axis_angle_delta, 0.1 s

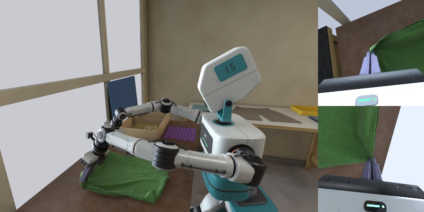R 731 -204 78, 48 0 -88, 87 -15 47, 3. L 729 93 79, 48 0 -88, -33 -93 -18, 3. Base. Camera 371 782 631, 1 -96 -27, -100 -1 0

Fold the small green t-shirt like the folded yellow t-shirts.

right position: 1.1 0.0 -2.2; rotation: -0.14 0.41 0.90 0.8; gripper: 0.3
left position: 1.1 0.0 -2.3; rotation: -0.31 0.07 0.95 1.6; gripper: 0.5
base: 0.0 0.0 0.0
